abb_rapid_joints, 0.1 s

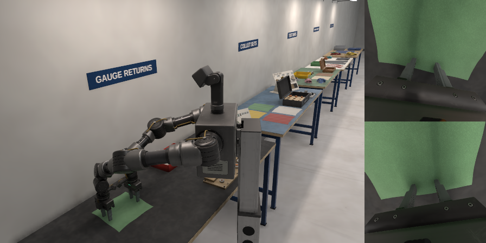R joints 80 -11 -118 55 -63 7 95, 550 14 16, 0 0 -100, 90 -43 -1, 46. L joints 83 7 -127 50 -55 18 24, 639 193 17, 0 -1 -100, -90 44 -1, 46. Torso joints 843. Base. Camera -73 1257 985, 22 -91 -34, -97 -22 -5
T_ROB_R: MoveAbsJ [80.3,-10.8,-117.8,54.6,-63.0,6.9,94.9], vmax, fine, tool0;
T_ROB_R: g_MoveTo 46.0;
T_ROB_L: MoveAbsJ [83.3,7.1,-127.0,49.7,-55.0,17.8,24.2], vmax, fine, tool0;
T_ROB_L: g_MoveTo 46.2;
Set_torso [843.4];
Set_base [0.0,0.0,0.0];

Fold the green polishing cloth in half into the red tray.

T_ROB_R: MoveAbsJ [79.6,-11.3,-118.3,53.4,-62.5,7.0,94.4], vmax, fine, tool0;
T_ROB_L: MoveAbsJ [81.6,6.8,-124.9,47.2,-56.4,16.8,21.8], vmax, fine, tool0;
